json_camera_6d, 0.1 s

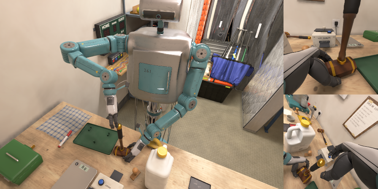R -134 131 794, 3 77 64, 3 64 -77, 59, tips 15 10 125, 24 84 126, 6 84 125. L -93 364 968, -65 47 60, 24 -62 75, 57, tips 16 -9 124, 21 -81 125, 4 -82 126. Base. Camera 1829, 1 -77 -64
{"right": {"position": [-0.134, 0.131, 0.794], "rotation": [0.999, -0.043, 0.001, 0.029, 0.636, -0.771], "gripper": 0.059, "thumb": [0.015, 0.010, 0.125], "index": [0.024, 0.084, 0.126], "middle": [0.006, 0.084, 0.125]}, "left": {"position": [-0.093, 0.364, 0.968], "rotation": [-0.718, -0.631, -0.294, 0.240, -0.621, 0.747], "gripper": 0.057, "thumb": [0.016, -0.009, 0.124], "index": [0.021, -0.081, 0.125], "middle": [0.004, -0.082, 0.126]}, "base": [0.000, 0.000, 0.000]}

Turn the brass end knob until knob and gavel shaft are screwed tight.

{"right": {"position": [-0.166, 0.116, 0.801], "rotation": [0.990, -0.104, -0.094, -0.007, 0.633, -0.774], "gripper": 0.063, "thumb": [0.015, 0.008, 0.125], "index": [0.024, 0.085, 0.126], "middle": [0.006, 0.086, 0.125]}, "left": {"position": [-0.094, 0.363, 0.968], "rotation": [-0.717, -0.632, -0.294, 0.239, -0.620, 0.747], "gripper": 0.066, "thumb": [0.016, -0.008, 0.124], "index": [0.021, -0.085, 0.125], "middle": [0.004, -0.085, 0.126]}, "base": [0.000, 0.000, 0.000]}
